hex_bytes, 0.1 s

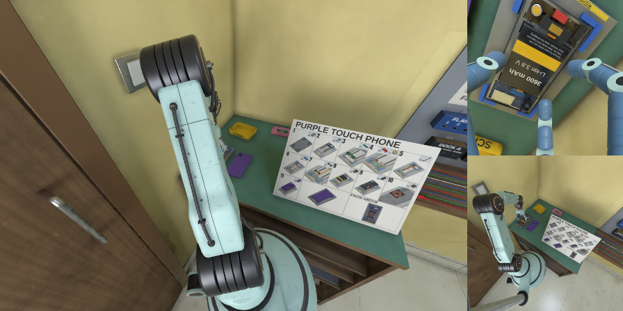R -101 551 624, -1 100 0, -90 -1 43, 65, tips 0 -53 147, 30 17 147, -30 17 147. Base. Head -97 43. Camera 599, 0 68 73, 100 0 0

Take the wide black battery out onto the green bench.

80080181A8008008008BB800800800800800800800800800800800800800800
